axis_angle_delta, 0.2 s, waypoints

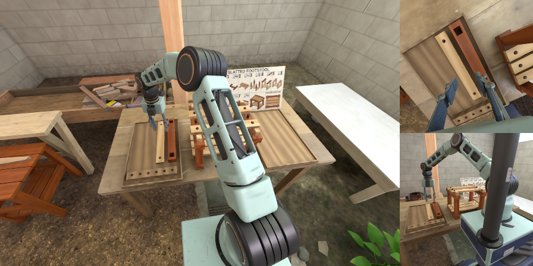R 586 254 863, 0 -1 -100, -24 -97 1, 53. Base. Camera -3 123 1458, 65 -10 -75, -15 -99 0

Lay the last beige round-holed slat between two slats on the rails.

position: 0.8 1.4 -3.3; rotation: 0.03 0.00 1.00 8.9
base: 0.0 0.0 0.0
